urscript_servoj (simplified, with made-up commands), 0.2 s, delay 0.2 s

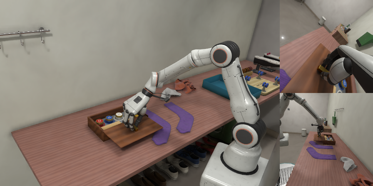R joints 10 25 106 37 57 -136, 632 31 84, 15 -3 -99, 31 95 2, 14, tips 22 43 176, 35 78 178, 8 78 178, -14 61 79, -31 59 72. Torso joints 486. Camera 62 1028 871, 43 -79 -45, -86 -51 7
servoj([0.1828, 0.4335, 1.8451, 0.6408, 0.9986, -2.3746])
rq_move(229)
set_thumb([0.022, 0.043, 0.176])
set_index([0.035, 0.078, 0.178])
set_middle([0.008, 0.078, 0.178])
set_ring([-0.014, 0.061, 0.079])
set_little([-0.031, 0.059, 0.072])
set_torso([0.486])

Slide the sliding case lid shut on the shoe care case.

servoj([0.1868, 0.4555, 1.8078, 0.6285, 1.0115, -2.3673])
rq_move(255)
set_thumb([0.023, 0.070, 0.168])
set_index([0.032, 0.066, 0.174])
set_middle([0.007, 0.063, 0.170])
set_ring([-0.015, 0.061, 0.079])
set_little([-0.030, 0.059, 0.072])
